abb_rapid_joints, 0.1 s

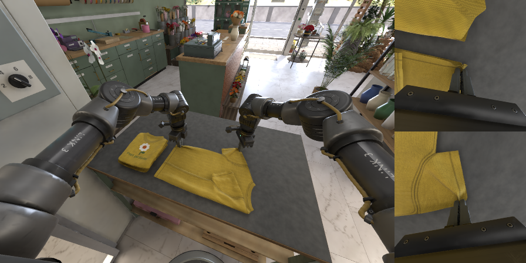R joints 93 7 -126 56 -60 22 -138, 647 -178 814, 0 0 -100, 98 22 0, 2. L joints 93 4 -127 55 -60 23 38, 646 156 814, 0 0 -100, 95 -30 0, 4. Torso joints 702. Base. Camera 130 8 1404, 73 7 -68, 10 -100 0
T_ROB_R: MoveAbsJ [93.0,7.3,-126.3,56.5,-60.2,21.5,-138.4], vmax, fine, tool0;
T_ROB_R: g_MoveTo 2.1;
T_ROB_L: MoveAbsJ [92.9,4.2,-127.1,54.8,-60.3,22.9,38.1], vmax, fine, tool0;
T_ROB_L: g_MoveTo 3.8;
Set_torso [701.9];
Set_base [0.0,0.0,0.0];

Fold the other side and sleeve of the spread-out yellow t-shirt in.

T_ROB_R: MoveAbsJ [93.6,7.6,-125.7,57.5,-60.8,20.8,-137.1], vmax, fine, tool0;
T_ROB_R: g_MoveTo 3.9;
T_ROB_L: MoveAbsJ [93.1,5.1,-126.4,56.2,-59.8,21.8,38.5], vmax, fine, tool0;
T_ROB_L: g_MoveTo 4.8;
